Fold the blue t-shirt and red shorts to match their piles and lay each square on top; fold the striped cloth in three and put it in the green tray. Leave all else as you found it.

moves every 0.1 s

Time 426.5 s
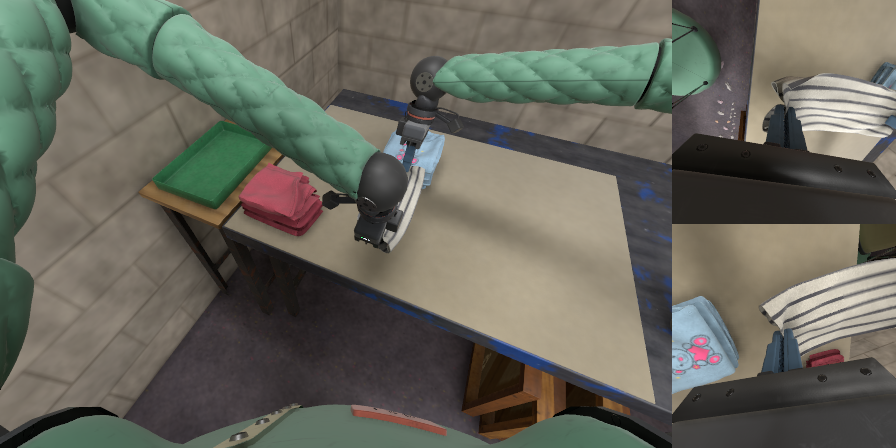C553 R545631395489597478460476412003e649544333 L522632342511596525540473588004e407524360 E500552

hold
R499498499 L499498499
hold
hold
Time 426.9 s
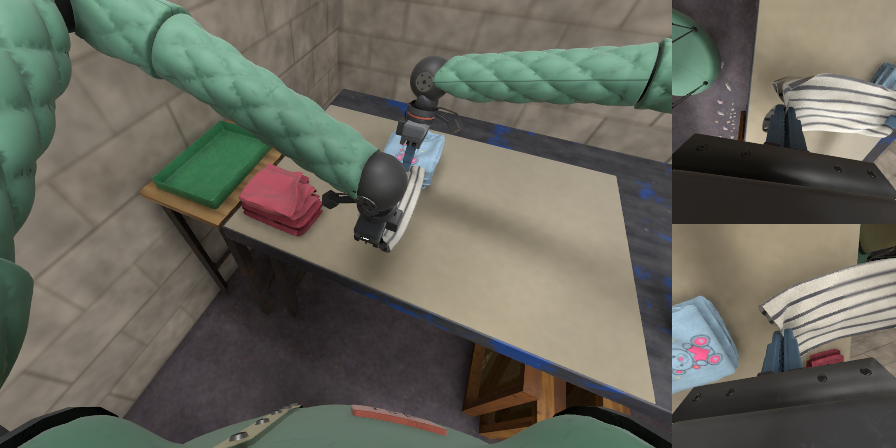C553 R545631395489597478460476412003e648544333 L521631342511596525540473588004e407524359 E500552

hold
R498498498 L498498499
hold
hold
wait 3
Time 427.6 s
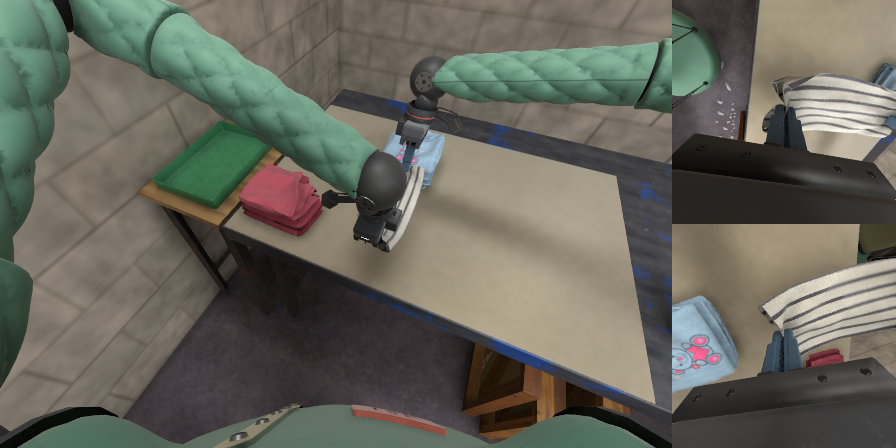C553 R545631395489597478460476412003e648544333 L521631343511596525540473588004e407523359 E500552

B500500502
B501501505
B502502508
B502502508
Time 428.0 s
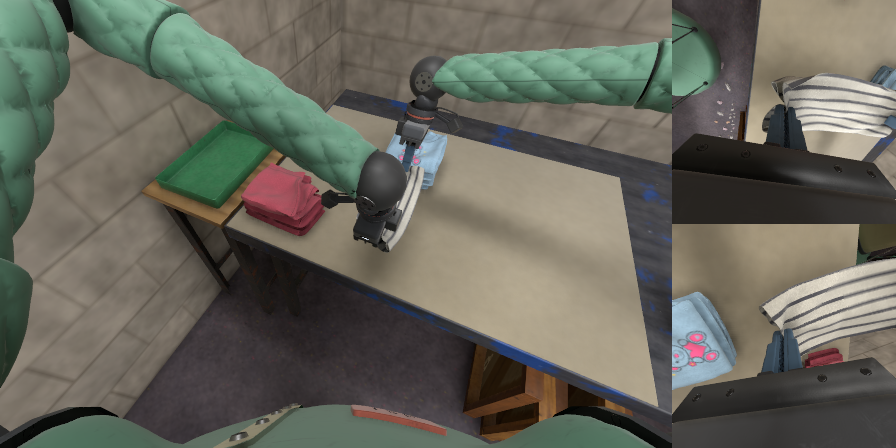C553 R545631395489597478460476412003e648544334 L521631343511596525540473588004e406524360 E500552

hold
hold
hold
hold
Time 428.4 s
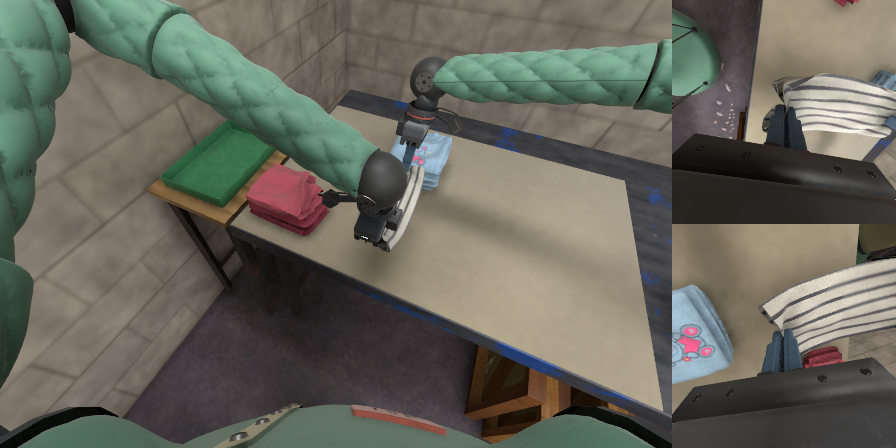C553 R546631396489597478460476412003e649544334 L522631343511596525540473588004e408524360 E500552

hold
hold
hold
hold
